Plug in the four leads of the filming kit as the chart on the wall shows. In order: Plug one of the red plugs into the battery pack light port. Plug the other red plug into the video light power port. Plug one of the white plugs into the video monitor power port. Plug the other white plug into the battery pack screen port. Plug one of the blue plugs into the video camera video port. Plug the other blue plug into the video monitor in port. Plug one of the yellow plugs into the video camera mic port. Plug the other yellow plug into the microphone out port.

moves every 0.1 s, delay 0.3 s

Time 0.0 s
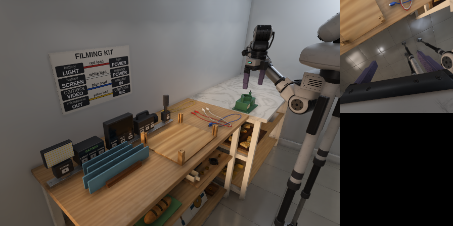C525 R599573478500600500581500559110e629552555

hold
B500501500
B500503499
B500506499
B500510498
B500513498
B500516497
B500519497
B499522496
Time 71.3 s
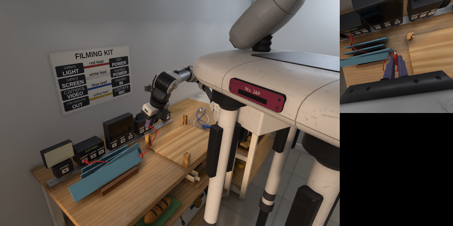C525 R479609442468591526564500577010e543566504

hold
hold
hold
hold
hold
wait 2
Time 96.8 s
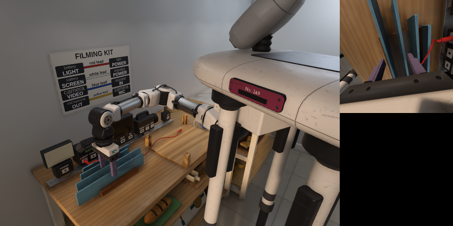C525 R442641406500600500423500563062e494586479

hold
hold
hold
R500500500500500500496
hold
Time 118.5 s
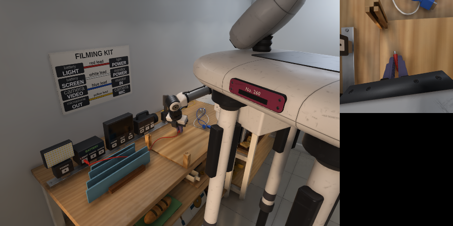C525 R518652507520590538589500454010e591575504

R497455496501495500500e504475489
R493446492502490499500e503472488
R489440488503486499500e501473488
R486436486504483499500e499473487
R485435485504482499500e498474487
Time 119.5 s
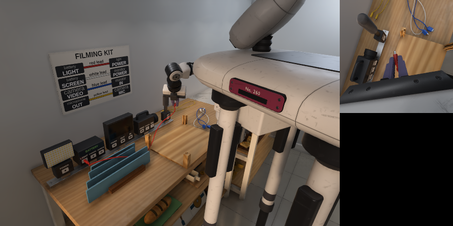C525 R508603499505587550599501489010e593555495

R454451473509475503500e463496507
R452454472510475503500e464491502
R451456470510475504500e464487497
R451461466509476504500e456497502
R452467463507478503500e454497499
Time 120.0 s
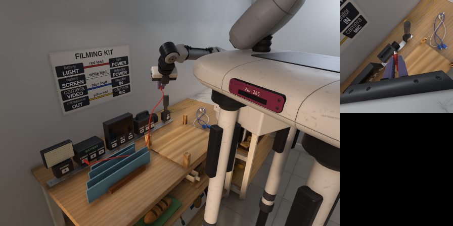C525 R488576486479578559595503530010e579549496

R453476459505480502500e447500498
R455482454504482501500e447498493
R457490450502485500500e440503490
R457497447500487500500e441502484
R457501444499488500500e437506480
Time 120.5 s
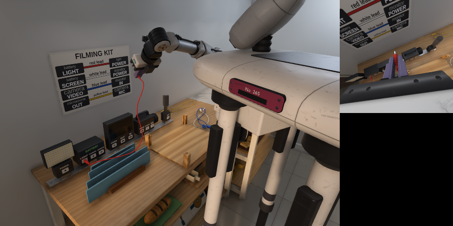C525 R463559467453569555576500565010e556545494

R458503442499489499500e441505475
R459505441499489498500e447503470
R459505443499489499500e447508467
R461508446498490499500e451512468
R463514450497492498500e459510468
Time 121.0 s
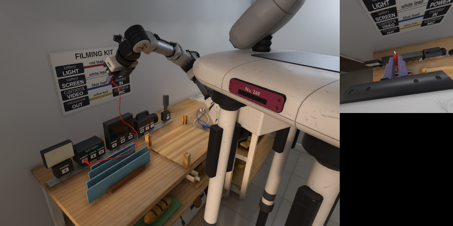C525 R441558438444570543560499580010e525547485

R468522457497494497500e469509472
R474529465497496496500
R479537474496498496500
R484543481495501495500
R489551489495504494500e483522495
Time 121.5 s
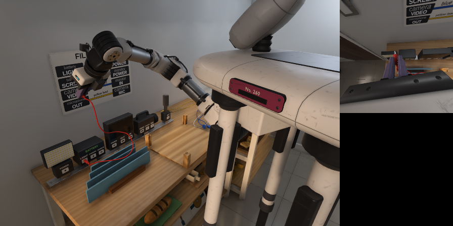C525 R422565412442574533548499588010e502550468

R493558494495505493500e485524498
R496563499495506492500e487527502
R498565501495508491500e490525503
R498564502495508492500e491525503
R498561502495507492500e491529503
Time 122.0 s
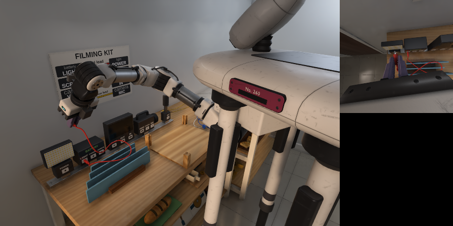C525 R416591405451582529552501585010e491561463

R495553505496505494500e493528504
R491542508497504496500e495523503
R490529509e497516503
R491519508e498511502
R495509505500500500500e499505501
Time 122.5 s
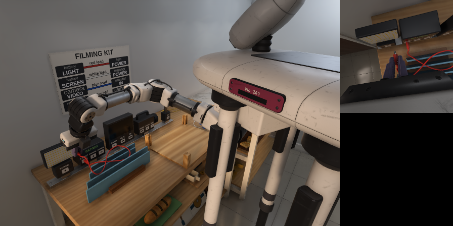C525 R414622407466590527562500578010e486575464

R498503502
hold
hold
hold
hold
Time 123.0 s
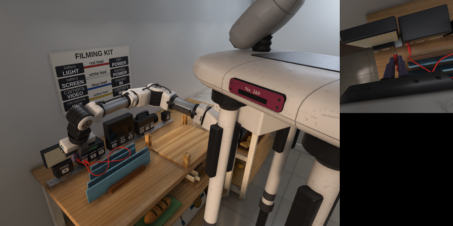C525 R411629409467591527563500577010e485580465

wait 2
R497506497
R493513493501500501500
R489520490502500502500
R488523489502500503500
R488522490502500503500
R489520491501500503500e494506489
R491515496e496505493
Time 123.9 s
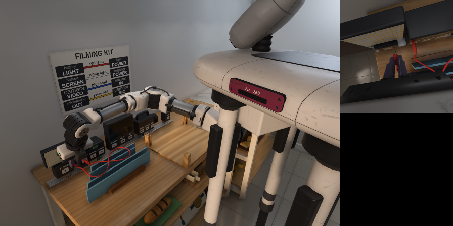C525 R408635406466589529563499577010e483583462

R494509499e498504497
R496504502500500500500
R496501503
R496500503
R496500503
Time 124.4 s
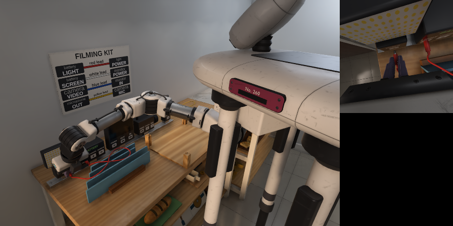C525 R403643404463588530563500577010e481587457

R495500504
R495500504
R494500505
R493500505
R492500506
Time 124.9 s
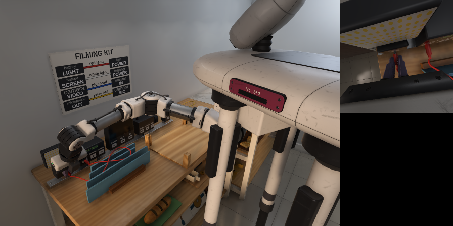C525 R402643405464588530563500577010e481587457

R492500507
R492500506
R492500506
hold
hold
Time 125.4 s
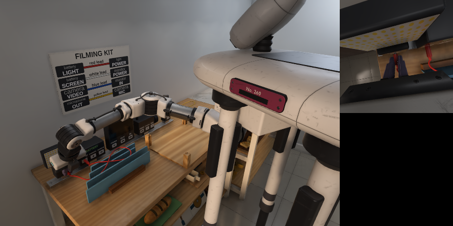C525 R401643406465589530563499577010e480588457

R496499503
R498499501
R500499500
R501499499
hold
R501499499
hold
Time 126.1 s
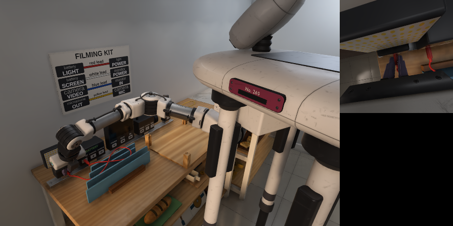C525 R400643406464588530563500577010e480588457

hold
R501499499500500500518
hold
hold
hold
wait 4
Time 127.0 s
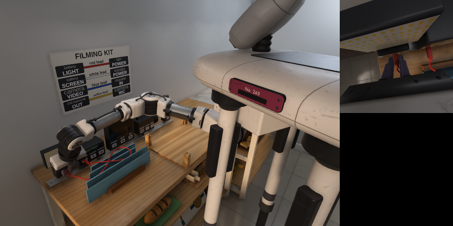C525 R400643406463588530563500577023e480588457

R505491496500500500496
R511481492e502487500
R521474485500502500500e502483498
R531474483499504499500e502484498
R540481496499506498500e507488510
R546490518499508498500e516492529
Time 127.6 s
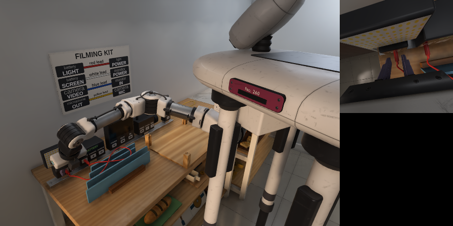C525 R403639404463588530563500577028e481586457

R548497538498509497500e525496544
R547500550498509497500e532498550
R546500555498509497500e541487551
R547501556498510497500e547483549
R547501557498510497500e551489547
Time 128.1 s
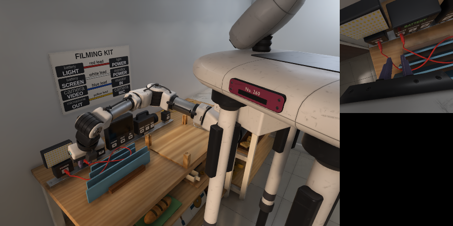C525 R423631408468589532571501570024e487580467

R547502557498509497500e553499544
R547501556498509498500e558502542
R547501556497509498500e562504537
R547501556497509498500e567506533
R546501556498510498500e569506527
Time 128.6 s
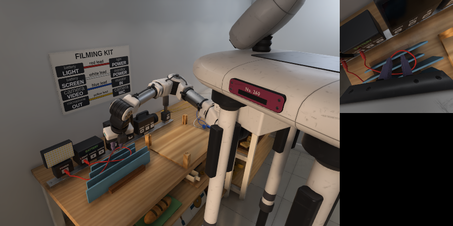C525 R447631436477592533582500558024e511576492

R546501556498510498500e572507521
R546501555497509498500e574509515
R547501555497509498500e575511509
R546500555498509498500e575511503
R546500555498509498500e571512496
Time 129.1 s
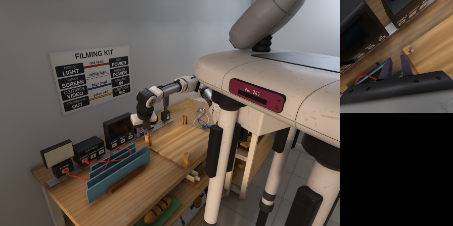C525 R470631465484594532590501544024e545578508

R545500555497509499500e567512490
R545500554497509499500e563511486
R546500554498509499500e556512483
R546500554498509499500e549511481
R545500555498509499500e543507480
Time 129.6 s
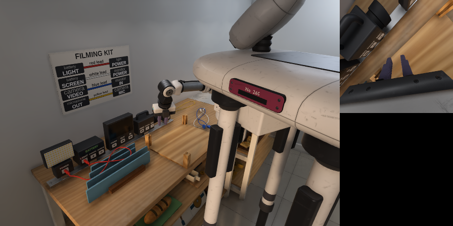C525 R494631493491596528596501529024e584585509

R545500555497509499500
R545500554497509499500
R545500554498509499500e525506485
R545500554498509499500e520503487
R545500554498509500500e512500491
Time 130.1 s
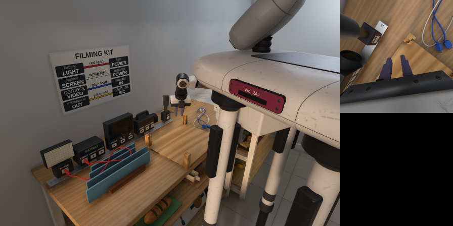C525 R518632521496597524599501514024e609590499

R544500554497509500500e508501494
R544500555498509500500e504499497
R542501554498509500500e496499503
R528509551498509500500e487502510
R511519547498508500500e478507516
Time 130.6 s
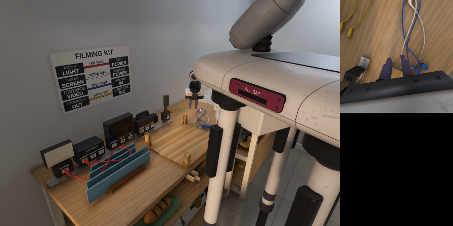C525 R542632550500598519600500498024e618592493

R495528538498506500500e474510518
R488533527499505500500
R488530516
R493524508
R497512503
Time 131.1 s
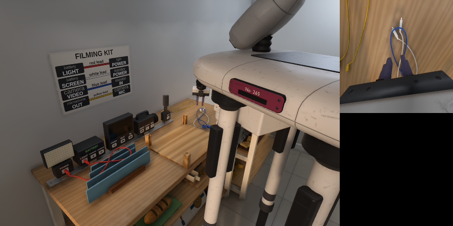C525 R554639574502599514599500483024e611595498

R498504501
R498500500500501500500
R499500500
R499500500500500500500
hold
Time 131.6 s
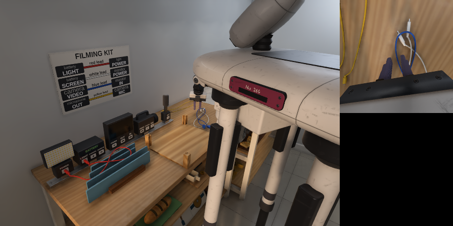C525 R551649579503599514598500481024e606600501

hold
R500506495
R500512491
R501514491
R500512493
R500511496
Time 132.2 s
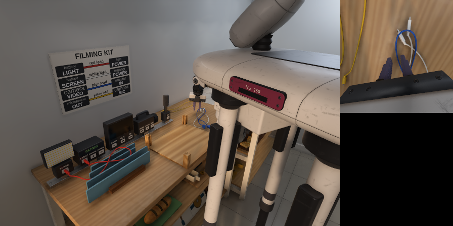C525 R551650577503599513598500480024e606600501

R500510498
hold
R500503500
hold
hold
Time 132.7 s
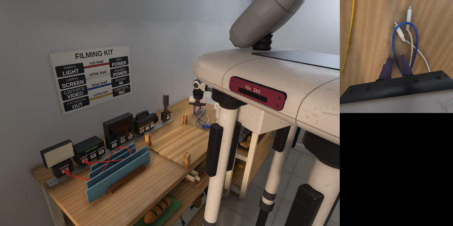C525 R551655575503599514598500480024e609604499

R500503500500500500476
hold
hold
hold
hold
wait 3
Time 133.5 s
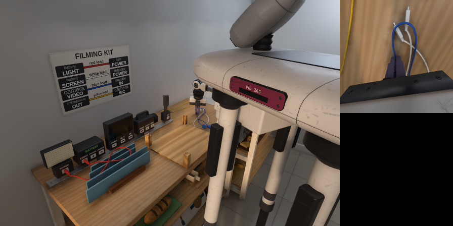C525 R551655575503599514598499480003e609604499

R498497501
R498490500
R500481500e500487501
R500473500
R500469500
R500465500
R501459499502500500500
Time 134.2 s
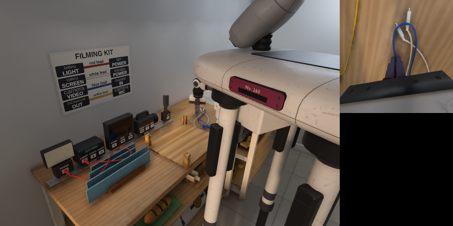C525 R551652575503599514598500481003e609602500

R501452497504500500500e503474497
R501445494508500500500e509471492
R502439492512500501500e514472488
R503434491515500501500e516473485
R503430490515500501500e513471485
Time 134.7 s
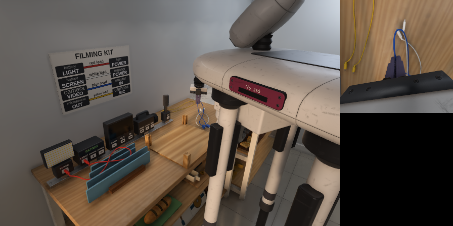C525 R551632574503599517598501480003e609592499

R502428489516500501500e511469484
R502427488517500501500e510469483
R504427487519500501500e512471480
R504428484522500501500e514474477
R504432483523500501500e515480477
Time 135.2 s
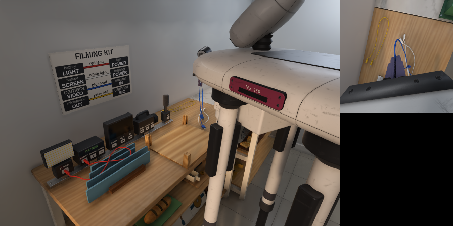C525 R552597570501591541598507481003e616577492

R504436484523500501500e513483479
R503442486520500501500e509485482
R503449487516500501500e506486485
R502456489513500501500e503488488
R502461491511500501500e502489491
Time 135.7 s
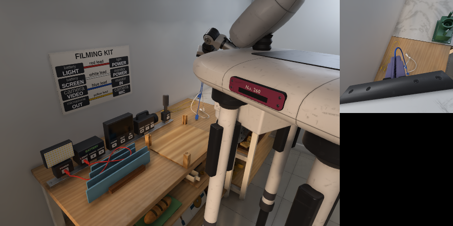C525 R554561562500569572598516486003e623564481

R502468493509500500500e501492493
R502473494507500500500e501493494
R501481496505500500500
R501486497504500500500
hold
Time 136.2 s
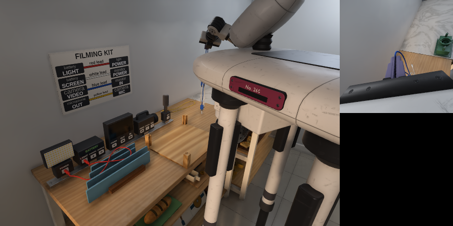C525 R556538557499551586598520490003e625558475

R500498500501500500500
hold
hold
hold
hold
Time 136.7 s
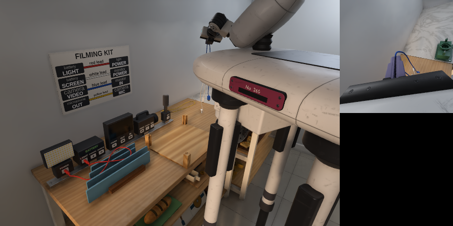C525 R556532555499546589598520491003e625557474

hold
hold
hold
hold
hold
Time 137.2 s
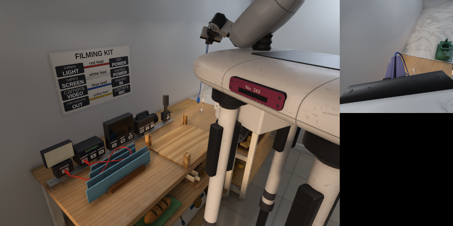C525 R556532555499546589598520491003e625557474

hold
hold
hold
hold
hold
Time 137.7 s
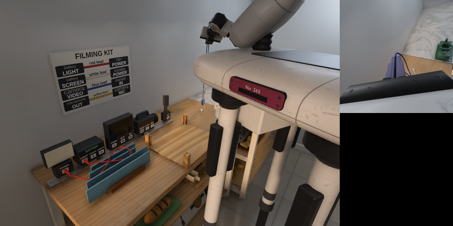C525 R556532555499546589598520491003e625557474

hold
hold
hold
hold
hold
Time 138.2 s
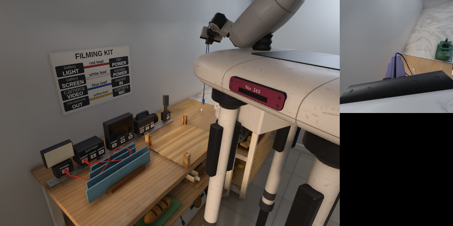C525 R556532555499546589598520491003e625557474

hold
hold
hold
hold
hold
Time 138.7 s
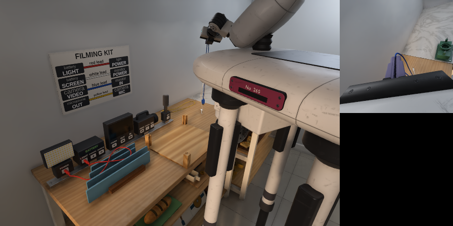C525 R556532555499546589598520491003e625557474

hold
hold
R504504497499498499500
R508508495497497498500
R511512493495496497500
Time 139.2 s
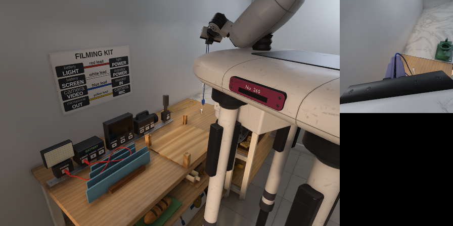C525 R556532555499546589598520491003e625557474

R511513492494495496500
R512514491495495496500
R514515491494495496500e511508491
R515519489493494495500
R515523487492493494500
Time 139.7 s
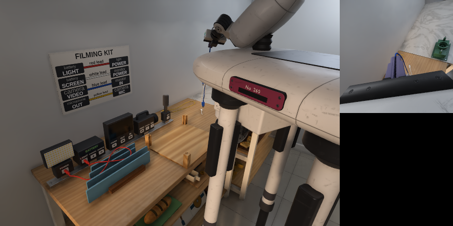C525 R560537552495552585599515496003e628560472

R510529484491492494500
R505532482490492494500
R500534481489493494500e508511495
R498535481489493494500e506508495
R495535481490493495500
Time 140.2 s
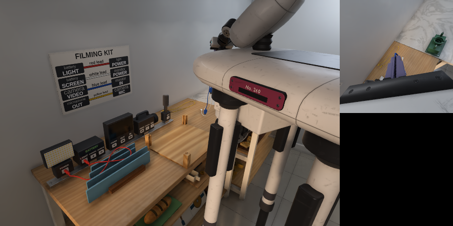C525 R567549545491563577600506507003e634567468

R491535481490493495500
R484537480490494496500
R476539479490495496500e497505508
R471541479491495497500e495503509
R468541479491495497500
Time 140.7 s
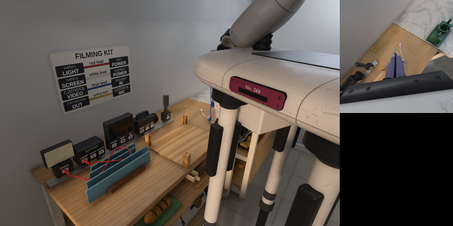C525 R564567535489577563598499519003e637573467

R468541479491495497500
R467541479491496497500
R468541479491496497500
R468540479491495497500e484502520
R468540479491495498500e483502520
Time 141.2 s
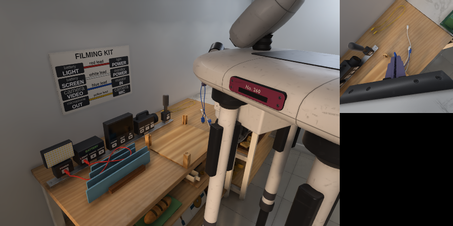C525 R548588524489587549596497528003e634576473

R467540478491496498500
R467540478491496498500
R468540479491495497500
R468540479491495497500
R468540479492496497500
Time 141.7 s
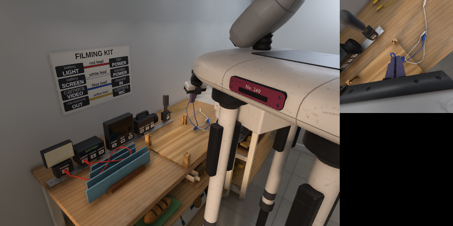C525 R531610513490594534593497535003e625577484

R470538480492496498500e470509522
R472536481493496498500
R475532484494497499500
R478529486495498499500
R481525488495498499500
